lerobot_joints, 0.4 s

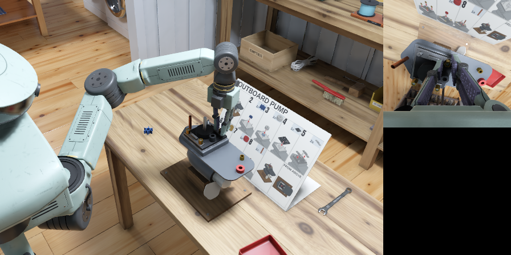R joints -49 107 76 86 73 104 -61, 758 32 261, 0 0 -100, 33 -94 0, 19. Torso joints 616. Base. Camera 112 -639 1008, 48 61 -63, 79 -61 0
{"j1.pos": -49.0, "j2.pos": 107.2, "j3.pos": 76.4, "j4.pos": 86.1, "j5.pos": 73.1, "j6.pos": 104.2, "j7.pos": -60.7, "grip.pos": 16, "t1.pos": 616.2, "forward.pos": 0.0, "left.pos": 0.0, "turn_left.pos": 0.0}

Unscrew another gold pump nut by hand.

{"j1.pos": -48.9, "j2.pos": 107.4, "j3.pos": 76.6, "j4.pos": 86.1, "j5.pos": 73.0, "j6.pos": 104.1, "j7.pos": -27.0, "grip.pos": 7, "t1.pos": 615.9, "forward.pos": 0.0, "left.pos": 0.2, "turn_left.pos": 0.0}
